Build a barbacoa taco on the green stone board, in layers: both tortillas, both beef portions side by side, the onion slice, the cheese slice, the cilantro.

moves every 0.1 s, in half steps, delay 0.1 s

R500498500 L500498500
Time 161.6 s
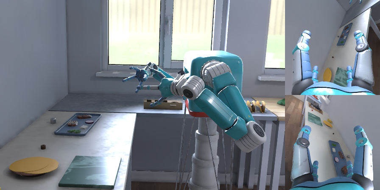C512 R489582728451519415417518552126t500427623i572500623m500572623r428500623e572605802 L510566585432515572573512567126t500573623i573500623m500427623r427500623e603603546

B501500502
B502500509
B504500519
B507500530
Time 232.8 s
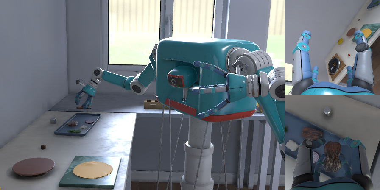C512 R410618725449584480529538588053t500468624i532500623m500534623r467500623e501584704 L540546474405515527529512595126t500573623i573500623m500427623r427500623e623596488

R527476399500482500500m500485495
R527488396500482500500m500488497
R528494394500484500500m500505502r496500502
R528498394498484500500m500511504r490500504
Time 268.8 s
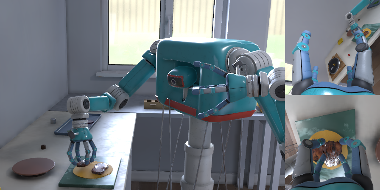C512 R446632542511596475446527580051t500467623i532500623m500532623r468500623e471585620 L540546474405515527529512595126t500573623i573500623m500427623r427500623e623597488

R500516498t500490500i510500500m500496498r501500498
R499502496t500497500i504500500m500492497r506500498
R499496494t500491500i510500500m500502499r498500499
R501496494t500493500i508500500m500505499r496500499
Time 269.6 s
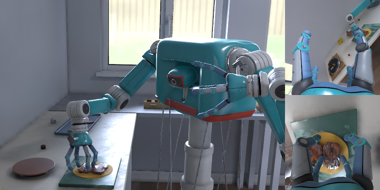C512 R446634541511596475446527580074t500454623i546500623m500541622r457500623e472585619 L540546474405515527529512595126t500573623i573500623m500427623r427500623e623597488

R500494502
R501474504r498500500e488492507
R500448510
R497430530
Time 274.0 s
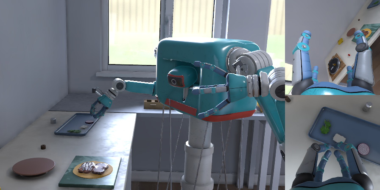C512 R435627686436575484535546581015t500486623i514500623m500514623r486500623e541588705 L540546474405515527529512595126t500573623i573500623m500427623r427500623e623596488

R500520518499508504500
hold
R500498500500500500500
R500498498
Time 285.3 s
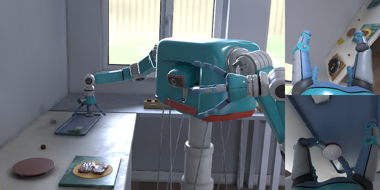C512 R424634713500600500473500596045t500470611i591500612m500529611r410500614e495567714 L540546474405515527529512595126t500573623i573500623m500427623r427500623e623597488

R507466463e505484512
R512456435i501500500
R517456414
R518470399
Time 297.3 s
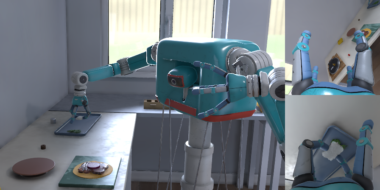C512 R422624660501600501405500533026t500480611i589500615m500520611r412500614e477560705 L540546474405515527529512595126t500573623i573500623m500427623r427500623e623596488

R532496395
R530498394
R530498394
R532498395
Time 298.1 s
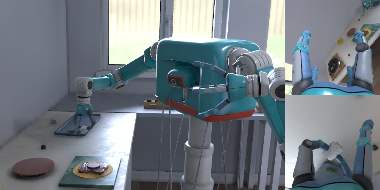C512 R435624614500600501405500532026t500480611i589500615m500520611r412500614e465575679 L540546474405515527529512595126t500573623i573500623m500427623r427500623e623596488

R532498395
R531498396
R532498395
R532498395
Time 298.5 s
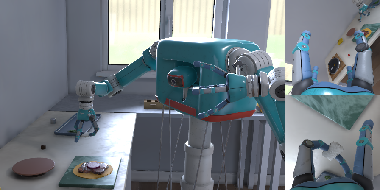C512 R442624591500600501405500532026t500480611i589500615m500520611r412500614e462580660 L540546474405515527529512595126t500573623i573500623m500427623r427500623e623596488

R532496395
R531496396
R531498396498500500500
R531498396e507490405
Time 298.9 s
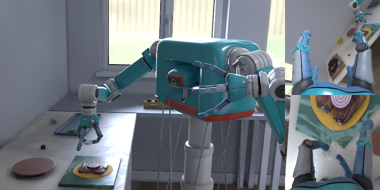C512 R448624568501600501405500532026t500480611i589500615m500520611r412500614e462581638 L540546474405515527529512595126t500573623i573500623m500427623r427500623e623596488

R531502396e511486404
R529522408
R525542424
R515548454
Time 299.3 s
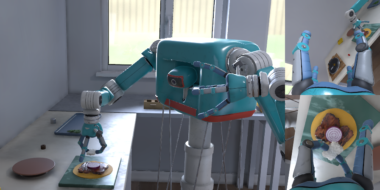C512 R454629548501600500405500533026t500480611i589500615m500520611r412500614e466579620 L540546474405515527529512595126t500573623i573500623m500427623r427500623e623597488

R507542481
R501526496t500500499i506500495m500500499r498500499
Rt500496500m500504499r495500496
Rt500494501i504500496m500506500r493500494
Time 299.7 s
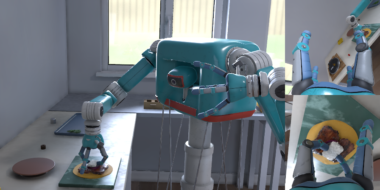C512 R455635546500600500405500532029t500479611i590500613m500521611r410500613e469580617 L540546474405515527529512595126t500573623i573500623m500427623r427500623e623597488

Rt500494500i504500497m500506500r494500495
hold
Rt500499500
Ri503500497
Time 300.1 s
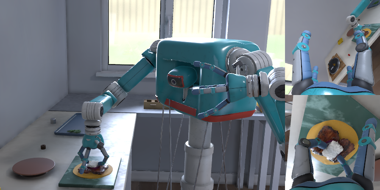C512 R455635546500600500405500532040t500473611i593500611m500527611r404500608e469580617 L540546474405515527529512595126t500573623i573500623m500427623r427500623e623597488

Ri503500497
Ri503500497
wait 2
R500478500
R499458504
R496438516
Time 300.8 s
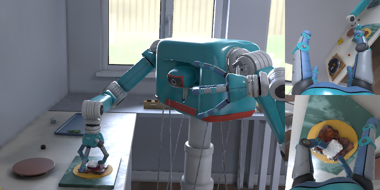C512 R455631546501600500405501532040t500474611i593500611m500527611r404500608e468580617 L540546474405515527529512595126t500573623i573500623m500427623r427500623e623597488

R490428531
R487424538
R486430540e465470535
R488444532e461462532
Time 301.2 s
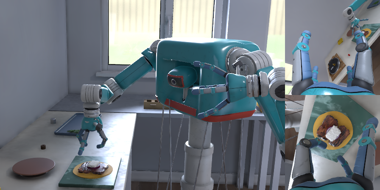C512 R452616553500600500405500532040t500474611i593500611m500527611r404500608e462576624 L540546474405515527529512595126t500573623i573500623m500427623r427500623e623596488

R492462523e470466523
R497480512e485482511
R501492504
hold
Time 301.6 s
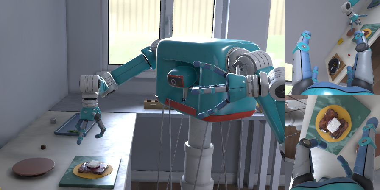C512 R451611556500600500405500532040t500474611i593500611m500527611r404500608e457571627 L540546474405515527529512595126t500573623i573500623m500427623r427500623e623596488

hold
Ri502500498
Rt500494505i499500501m500505505r503500503
Rt500480512i492500506m500519512r511500508
Rt500467513i485500510m500531513r519500513
Rt500462507i482500510m500536508r520500512
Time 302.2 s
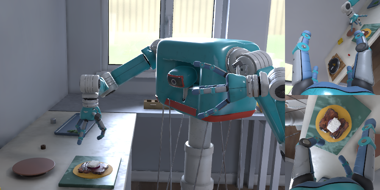C512 R451612556501600500405501532074t500455623i587500616m500543622r413500615e458571627 L540546474405515527529512595126t500573623i573500623m500427623r427500623e623597488

Rm500526502r515500508
Rt500485498m500517498
Ri497500501m500508498
hold
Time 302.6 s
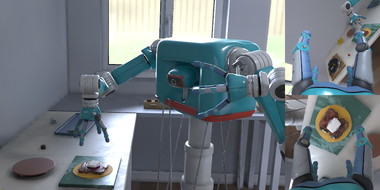C512 R451612556501600500405501532126t500428624i573500623m500571624r427500623e458571627 L540546474405515527529512595126t500573623i573500623m500427623r427500623e623597488

R499496504500502500500t500504499i495500500m500497499r505500500
R493498519498508501500t500512500i488500500m500489500r512500500e489494526
R487500538493514504500i488500500m500489500r512500500e483492553
R479500561488522505500t500510500i489500500m500489500r511500500e487504579
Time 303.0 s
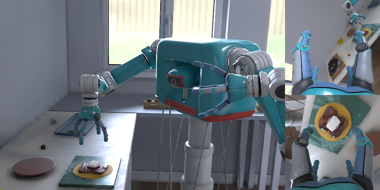C512 R450612560499600498407500538111t500437624i563500624m500563624r437500624e456570633 L540546474405515527529512595126t500573623i573500623m500427623r427500623e623596488

R473502578486530505500t500506500i489500500m500490500r511500500e497516596
R471504584484532506500t500505500i489500500m500490500r511500500
R469502585484532506500t500505500i489500500m500490500r511500500
R469502587484534506500t500506500i490500500m500490500r509500500
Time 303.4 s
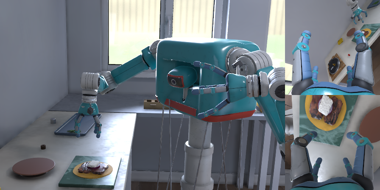C512 R443613577493599487418501558093t500445624i550500623m500551624r450500624e456574654 L540546474405515527529512595126t500573623i573500623m500427623r427500623e623597488

R469502587484534506500t500507500i496500500m500496500r504500500
R469504585484532506500t500508500i496500500m500496500r504500500
R469504585484532506500t500499499i495500499m500496499r505500499
R471504586484534506500t500508499i481500497m500481497r519500497
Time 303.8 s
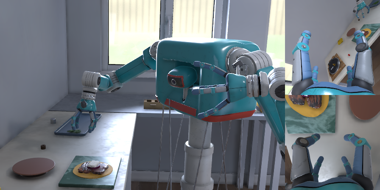C512 R436614595484596478435506576079t500452624i544500623m500545623r456500623e463575676 L540546474405515527529512595126t500573623i573500623m500427623r427500623e623597488

R471502586484534506500t500503500i499500500m500499500r501500500
R469502585484532508500t500504500i504500500r496500500
R469504585486532509500i509500501r491500501
R469504585486532507500m500504500
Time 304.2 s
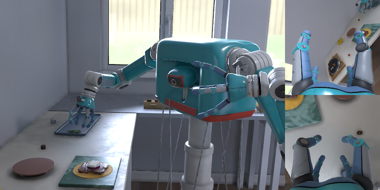C512 R429615614473592472455513588073t500456623i542500623m500542623r458500623e474574694 L540546474405515527529512595126t500573623i573500623m500427623r427500623e623597488

R469504585484532506500
R471504586484534506500
R471504586484534506500
R469504585484532506500
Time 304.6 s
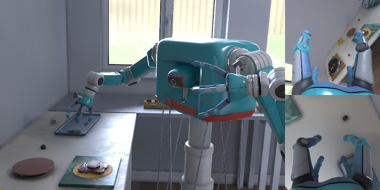C512 R422616632461587470477523595074t500456623i544500623m500544623r456500623e486572706 L540546474405515527529512595126t500573623i573500623m500427623r427500623e623597488

R469504585484532506500
R469504583484534508500
R471506584484534508500
R472514580486534507500
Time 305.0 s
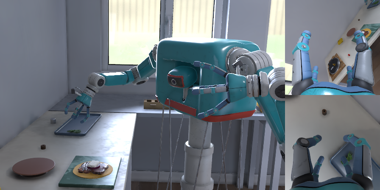C512 R415617650449581470499534594074t500456623i544500623m500544623r456500623e498572712 L540546474405515527529512595126t500573623i573500623m500427623r427500623e623597488

R474526574486532507500
R476538566486532507500
R480544557486530507500e531532489
R486540542488524505500
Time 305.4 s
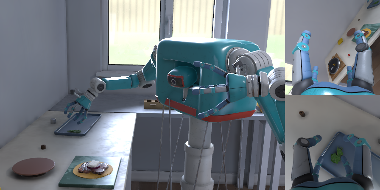C512 R410625664439575475519544588074t500456623i544500623m500544623r456500623e506578711 L540546474405515527529512595126t500573623i573500623m500427623r427500623e623597488

R491530527491518504500
R497516512
R499504504
hold
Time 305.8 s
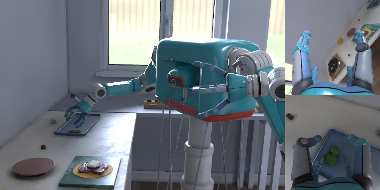C512 R408629668436573477525548584074t500456623i544500623m500544623r456500623e508581709 L540546474405515527529512595126t500573623i573500623m500427623r427500623e623597488

hold
R496508499500508500500t500501500i499500500m500499500r501500500
R492518498500514500500
R490526498500518500500e504544460
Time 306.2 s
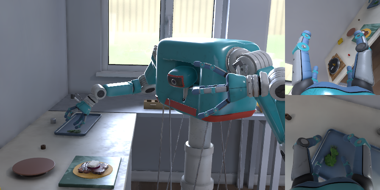C512 R407631668435573480529548583074t500456623i544500623m500544623r456500623e508584707 L540546474405515527529512595126t500573623i573500623m500427623r427500623e623597488

R490528498500518500500e506550452
R494526499e505538464
R498520500
hold
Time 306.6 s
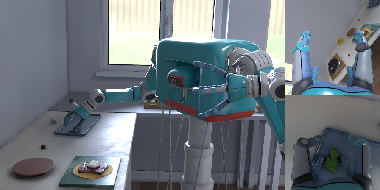C512 R406637668433573485535548580072t500457623i543500623m500543623r457500623e509592700 L540546474405515527529512595126t500573623i573500623m500427623r427500623e623597488

hold
R502502500
Rm500501500
Rt500504500i496500500m500498500r502500500
R504502501i495500500m500495500r505500500
R506502501t500505499i493500499m500493499r507500499
Rt500505499i492500499m500492499r508500499
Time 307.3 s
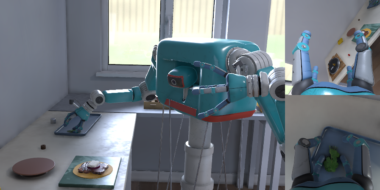C512 R406637668434573485536548580064t500460623i539500623m500538623r462500623e510592700 L540546474405515527529512595126t500573623i573500623m500427623r427500623e623597488

R504500501t500505499m500494499
R504500501t500505500i494500500m500494500r506500500
R504502501t500502501i499500501m500499501r501500501
Ri499500500m500499500r501500500
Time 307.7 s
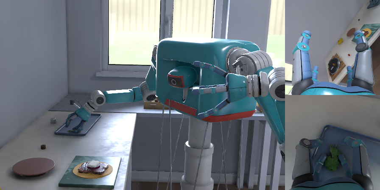C512 R407638668433573485535548580052t500466623i532500623m500532622r468500622e511592700 L540546474405515527529512595126t500573623i573500623m500427623r427500623e623597488

Rt500502499i495500499m500495499r505500499
Rt500502499i496500499m500496499r504500499
Rt500504499i494500499m500494499r506500499
Rt500503500m500494499
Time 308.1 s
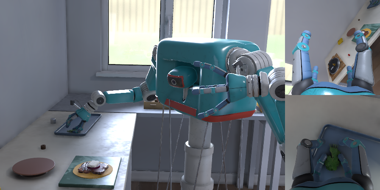C512 R407638668433573485535548580049t500468622i529500622m500531622r469500622e511592700 L540546474405515527529512595126t500573623i573500623m500427623r427500623e623597488

hold
Rr505500499
hold
hold
hold
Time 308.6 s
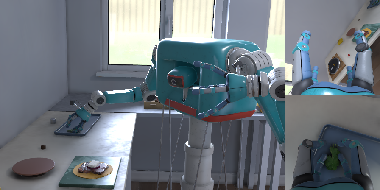C512 R407638668433573485535548580046t500470622i526500622m500530622r470500622e511592700 L540546474405515527529512595126t500573623i573500623m500427623r427500623e623597488

hold
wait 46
R502488500
R502476500
R500464500
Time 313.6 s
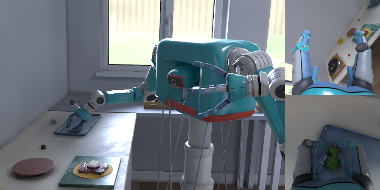C512 R407637668433573485535548580046t500470622i526500622m500530622r470500622e511592701 L540546474405515527529512595126t500573623i573500623m500427623r427500623e623597488

R500458500
R500460500
R502468500
R502480500e501502496
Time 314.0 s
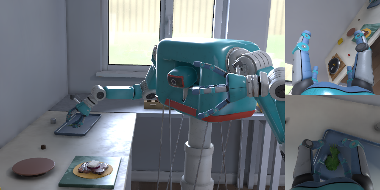C512 R407629668433573485535548580046t500470622i526500622m500530622r470500622e510590703 L540546474405515527529512595126t500573623i573500623m500427623r427500623e623597488

Re501506494
R500498500500502500500
hold
hold
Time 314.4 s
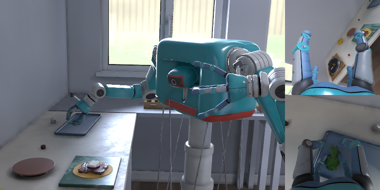C512 R407628668433573486536548580046t500470622i526500622m500530622r470500622e511591702 L540546474405515527529512595126t500573623i573500623m500427623r427500623e623597488

hold
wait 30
R506480483500494500500
R513462464500488500500
R522450442500484500500
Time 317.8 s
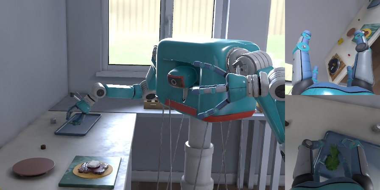C512 R408625666434573484534548581046t500470622i526500622m500530622r470500622e510590702 L540546474405515527529512595126t500573623i573500623m500427623r427500623e623597488

R530448421500480500500e487492503
R533458407500478500500e483496496
R537474400500476500500e481506485
R538488396500476500500e481516477
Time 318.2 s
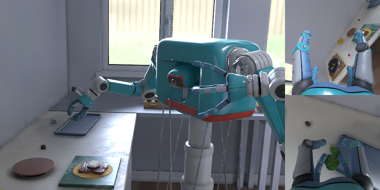C512 R415616648437573475521548585046t500470622i526500622m500530622r470500622e507590701 L540546474405515527529512595126t500573623i573500623m500427623r427500623e623596488

R538496396500478500500e481524467
R538498396500478500500e491540444
R538498396500478500500e490540440
R538498396500478500500
